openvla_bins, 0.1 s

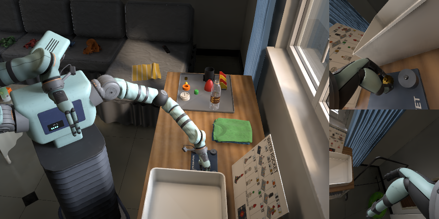R -296 42 902, 2 77 64, 53 53 -66, 81, tips 13 -10 103, 18 89 104, 3 90 105. L 209 334 1501, 2 77 63, -50 -54 68, 11, tips 13 -23 104, 12 -57 106, 6 -37 53. Base. Camera 1242, -2 -77 -63

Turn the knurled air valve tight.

128 128 128 128 128 128 255 128 128 128 128 128 128 128 128 128 128 128 128 128 128 128 0 128 130 129 128 126 129 128 127 127 128 128 128
